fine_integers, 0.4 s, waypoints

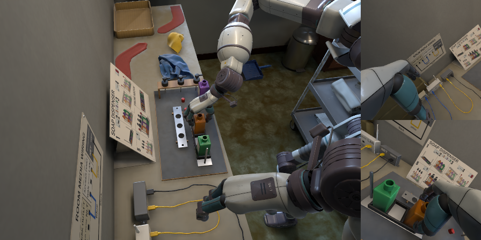R 610 -114 110, -1 2 -100, 99 15 0, 50, tips 21 22 153, 34 92 154, 9 93 154. L 566 414 513, 0 0 -100, -100 0 0, 119, tips 21 13 152, 30 -130 154, 6 -130 154. Base. Camera 685 579 1054, 1 -59 -81, -100 -2 0
60991,-11439,10977,-20433,-23654,-158,5048,2085,2164,15309,3390,9238,15442,914,9264,15411,56604,41369,51338,22208,-22204,-1,11900,2136,1350,15194,2994,-12958,15361,581,-13009,15449,0,0,0

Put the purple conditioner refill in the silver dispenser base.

61002,-11436,10956,-20429,-23657,-155,6091,2085,1664,15309,3390,9838,15442,914,9864,15411,56628,41371,51312,22207,-22202,-4,11900,2136,1349,15194,2994,-12958,15361,582,-13009,15449,-3,4,1
